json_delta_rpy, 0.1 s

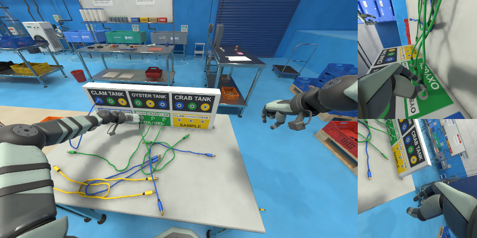R 474 -275 1078, 9 -19 -98, 91 42 0, 10, tips 13 23 105, 13 56 105, 5 37 63, -8 34 55. L 641 307 880, 73 -6 -69, -1 99 -10, 0, tips 16 -31 104, 15 -46 106, 5 -38 53, -8 -36 47. Base. Head 7 41. Camera 129 9 1370, 75 9 -66, 12 -99 0

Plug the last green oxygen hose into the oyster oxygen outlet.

{"right": {"grip": 0.12}, "left": {"position": {"x": 0.5, "y": 0.0, "z": 0.5}}}
